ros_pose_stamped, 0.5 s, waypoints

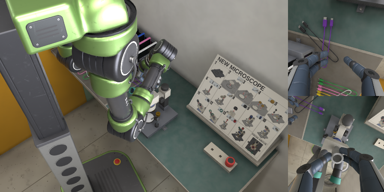R 348 64 1006, 3 -2 -100, 69 -72 3, 20, tips 0 -18 144, 12 16 146, -12 21 146. L 340 314 826, 17 7 -98, -91 -37 -18, 38, tips 0 28 146, 12 -27 146, -12 -27 147. Base. Camera -59 -692 1991, 28 56 -78, 89 -45 0
right_pose: {position: {x: 0.3475, y: 0.0641, z: 1.0057}, orientation: {x: 0.928, y: 0.373, z: 0.009, w: 0.014}}
right_gripper: {position: 0.0199}
right_thumb: {thumb_x: 0.0000, thumb_y: -0.0183, thumb_z: 0.1443}
right_index: {index_x: 0.0115, index_y: 0.0164, index_z: 0.1455}
right_middle: {middle_x: -0.0115, middle_y: 0.0210, middle_z: 0.1464}
left_pose: {position: {x: 0.3400, y: 0.3142, z: 0.8262}, orientation: {x: -0.825, y: 0.557, z: -0.051, w: 0.076}}
left_gripper: {position: 0.0383}
left_thumb: {thumb_x: 0.0000, thumb_y: 0.0282, thumb_z: 0.1456}
left_index: {index_x: 0.0115, index_y: -0.0272, index_z: 0.1462}
left_middle: {middle_x: -0.0115, middle_y: -0.0273, middle_z: 0.1469}
base: {forward: 0.0000, left: 0.0000, turn_left: 0.000}

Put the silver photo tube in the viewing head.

right_pose: {position: {x: 0.3496, y: 0.0652, z: 0.9980}, orientation: {x: 0.928, y: 0.372, z: 0.007, w: 0.022}}
right_gripper: {position: 0.0049}
right_thumb: {thumb_x: 0.0000, thumb_y: -0.0089, thumb_z: 0.1411}
right_index: {index_x: 0.0115, index_y: 0.0129, index_z: 0.1444}
right_middle: {middle_x: -0.0115, middle_y: 0.0089, middle_z: 0.1423}
left_pose: {position: {x: 0.3401, y: 0.3143, z: 0.8261}, orientation: {x: -0.825, y: 0.557, z: -0.051, w: 0.076}}
left_gripper: {position: 0.0380}
left_thumb: {thumb_x: 0.0000, thumb_y: 0.0281, thumb_z: 0.1456}
left_index: {index_x: 0.0115, index_y: -0.0268, index_z: 0.1461}
left_middle: {middle_x: -0.0115, middle_y: -0.0272, middle_z: 0.1469}
base: {forward: 0.0001, left: 0.0000, turn_left: 0.000}
